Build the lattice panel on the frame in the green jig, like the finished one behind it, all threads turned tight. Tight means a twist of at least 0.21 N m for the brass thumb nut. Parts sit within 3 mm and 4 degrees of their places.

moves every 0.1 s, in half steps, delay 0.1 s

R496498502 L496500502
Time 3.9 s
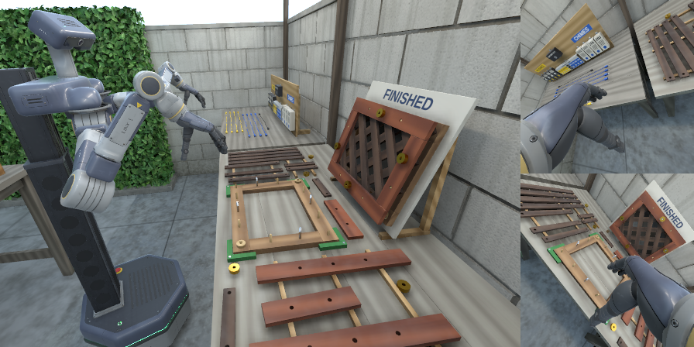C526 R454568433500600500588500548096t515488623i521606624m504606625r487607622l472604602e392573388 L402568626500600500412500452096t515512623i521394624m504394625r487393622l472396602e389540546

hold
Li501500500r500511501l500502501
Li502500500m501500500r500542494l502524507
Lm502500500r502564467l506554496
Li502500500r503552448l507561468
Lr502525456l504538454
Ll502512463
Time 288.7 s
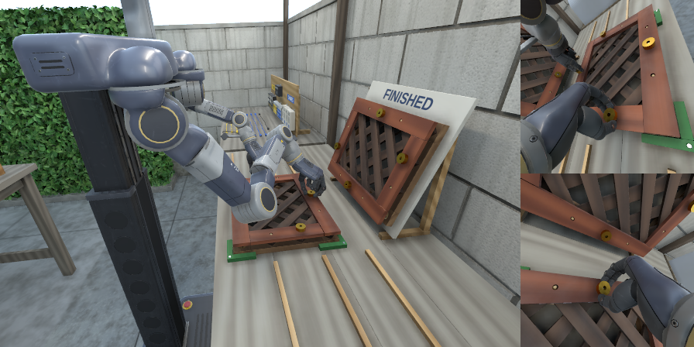C526 R542617452500600500595500470021t515528624i524565625m507563625r490543557l478541552e493586387 L492617491500600500440500580021t515472624i524435625m506436625r490457556l478458551e411543542

L499500498500506500500
L499500498500534500500
Rm500497499 L499500498500564500500
Rt503511498 L499498498500578500500e576504520
Rt503510498m500498499 L499498498500580500500
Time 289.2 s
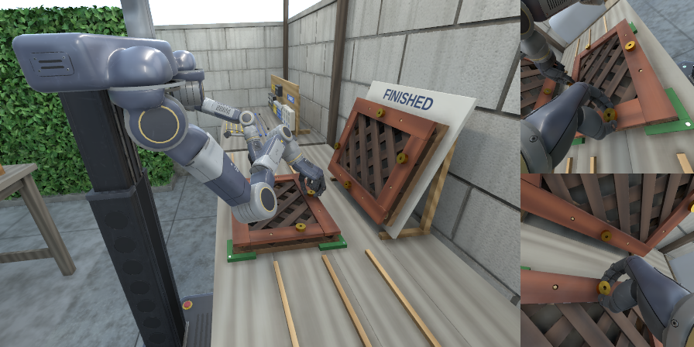C526 R542617452500600500595500470021t515528624i523565625m506563625r490543556l478542551e493586387 L492617491500600500469500595021t516472624i524435625m506436625r490457556l478458551e417544544

Rt503509498i499496499 L499498498502580499500
Rt503508498i500497499m500499499 L498498496502578499500e591492509
Rt502507498 L499498498503578501500t500486496
Rr500499501l500499501 L499498498501574502500
Rt502509498 L499498498500546500500
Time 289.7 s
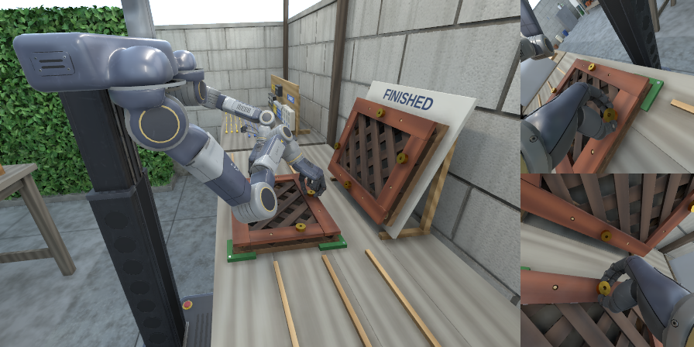C526 R543617452500600500595500470022t515527624i524565625m506563624r490543556l478542551e493586387 L492617491500600500543500590021t516472624i524435625m506436625r490457556l478458551e441544547

Rt503513497i499495499m500497500
Rt503516496i499494499m500496499r499501499l501501500
hold
R501500497t502511498i499495499m500497499l500501499 Lt500489497i499508498m500502499
R505500496t501503499i500498499m500499499r500499500l500499500 L496500495t500496500i500503500m500501500
R512502497t500499500i500501500m500501500r501499501 L495502487t500501500i500499500m500499500e504498500
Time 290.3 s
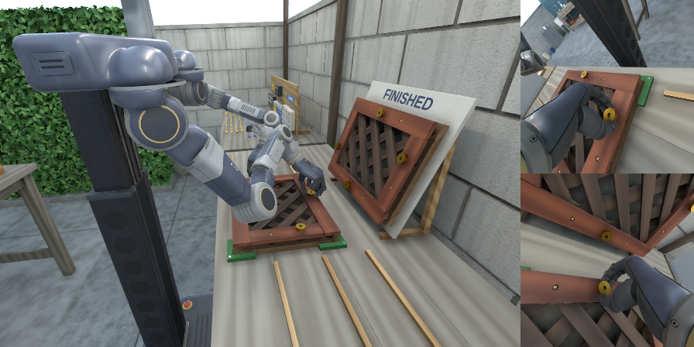C526 R542617452500600500595500470021t515528624i524565626m506563625r490543556l478542552e493586387 L492617491500600500554500584021t516472624i524435625m506436625r490457556l478458551e447544546

R532502508500498500500t500499500i500503500m500503500l500499501e520484507 L499502466500498500500t500502500i500497500m500498500e516502497
R548502516500496500500t501500500i500505501m500505501 L501504447500494500500t500501499i500495500m500496500e524510494
R552502504501494497500t503503499i500506500m500505500 L494502446500494500500t499498499i500495500m500495500
R544502486501494497500t501505499i500507500m500508501r499500503l501499503 L479500457499494503500t501497499i500493500m500492500r500502503l501502502
R521498467500494500500t499504498m500507500r499499504l501499504 L465498478501492502500r500501503l500501503
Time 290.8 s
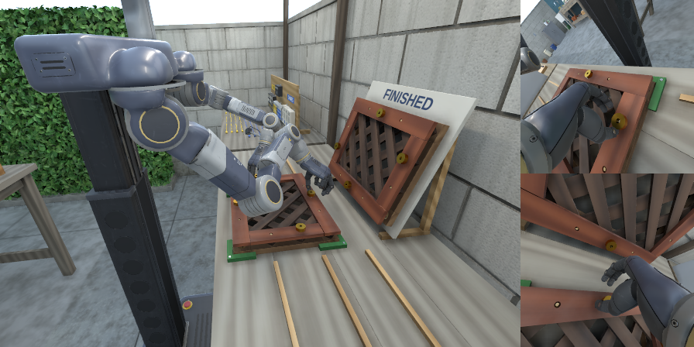C526 R551618455500600500596500473036t517516625i524569626m506567625r491542557l478541552e497583389 L493618483501600500552499586036t513483625i524431626m506433625r490457556l478458551e450545546

R496498460500494500500t498501499l500499503 L457498501500492500500r500502507l501502506
R474500463500492500500t497499499l500500502 L463498525500492500500t505499500r500500504l500501503
R460500473500492500500t496496500r500500502l500500502 L475500543500492500500t508502501r500500504l501502503
R456502495498492501500t496493501 L499502548500492500500t508508502r500500502l501501503e476486504
R462504514498492501500t498492501r500500502l501500502 L521504539500490500500t505513502e498494501
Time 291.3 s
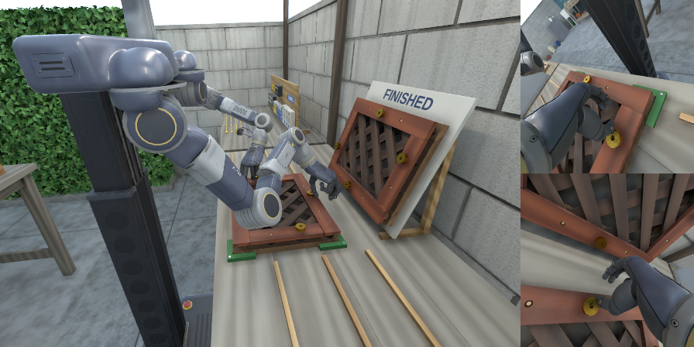C526 R551617446500600501598500479034t515525623i524574626m506574625r490541562l478540556e494587381 L485617484500600500547500589030t514471622i524426626m506426625r490459563l478461556e440544547

R483502531500492500500t499495501r500500502 L537502515500492500500t500513502r500500502e519504498
R501500539500494500500r500500502l501500502 L541500489501492502500t498509501r500501501
R520498533500494500500t502501501 L530498468502492499500t496502500r500501501
R532498525502494499500t505505501r500499501 L516498456502494499500t496498500r500501501
R537496506502494499500t506510500r500499501 L495498458500494500500t496494499
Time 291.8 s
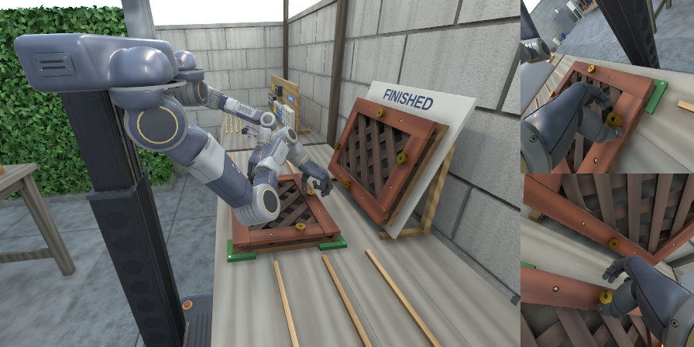C526 R547618454500600500599500486050t510509624i524574626m506574625r490541565l479539559e495585385 L493618486500600500539500592047t518489625i524426626m506426625r490459565l479461559e444545546

R535498485500494500500t504514500 L478498468500494500500t499492499
R518498466500494500500t500513499 L464500487500492500500t501493499e469494504
R498498455499492498500t497510499 L457498507500492500500t504494500
R476500458499492498500t494504499 L462498529500492500500t508496501
R460500471500492500500t493499500 L475500543501492502500t511501502
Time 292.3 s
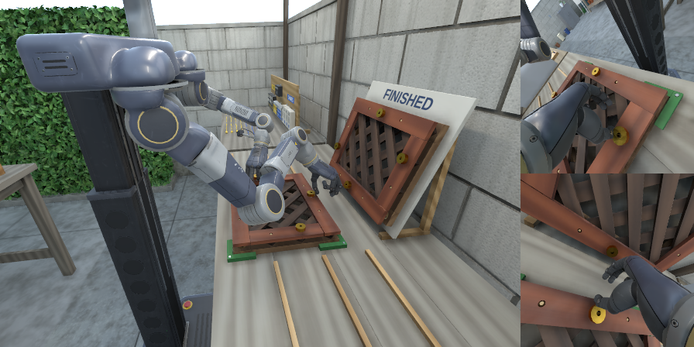C526 R554617451500600500600500492034t521525624i524574626m506574625r490540566l479539560e496585382 L489618481501600500534500594036t507477623i524426626m506426625r490460566l479461559e441545547

R457502496500492500500t495495500e486512482 L498502546501492502500t511509502
R468502518500492500500t498494500 L524504536500492500500t506514502
R490502533498494501500t500494500 L540504511500492500500t501514502
R505500543501494502500t503494501 L542502486502492499500t497511501
R523498538503494501500t507498501 L532500467502492499500t494507500e536506498
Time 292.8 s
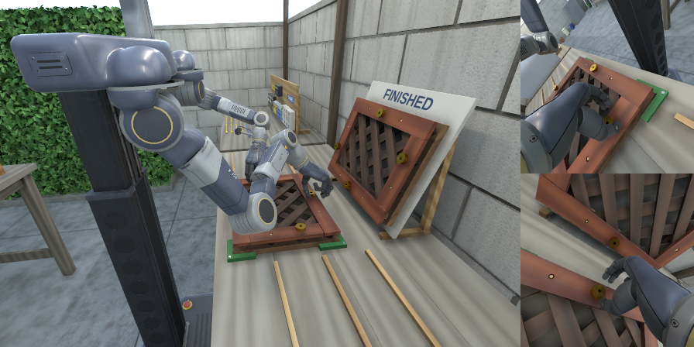C526 R546618451500600500600500499039t508520623i524574626m506574625r490540566l479539560e493588379 L490618488500600500527500596040t524481624i524426626m506426625r490460566l479461559e437545547

R536496524502494499500t510505501 L516500456499494498500t493500500e528502499
R539496501501494497500t507510500 L494498459499494498500t492494500e506506498
R530498479499494498500t502512500 L474498470500494500500t495489500e483502501
R511498460500492500500t499510499 L459498489500492500500t499487499e461498501
R491498454502492499500t496505500 L455498511500492500500t504487499e445490504
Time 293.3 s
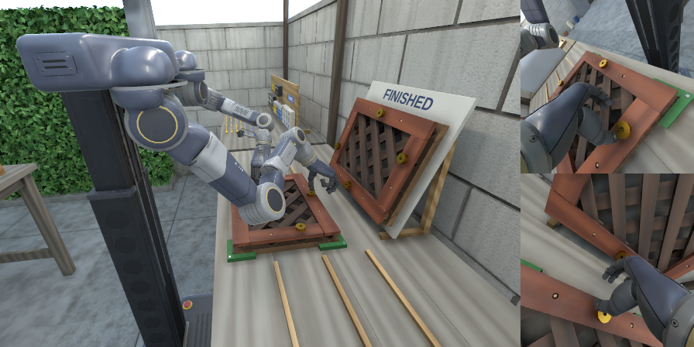C526 R554618456500600500600500505041t521518625i524574626m506574625r490540566l479539560e497584382 L493618481501600500521500598051t510492624i524426626m506426625r490460566l479461559e441546546

R471498462500494500500t495501500 L461498530499492503500t511489500
R458498479500494500500t494497500 L471498540501492502500t515495501
R460500502500492500500t495493501 L495502544501490502500t519505503
R471500523497492499500t498493500 L521502534503490501500t515515504
R491502541498492501500 L539504516503490501500t510522505
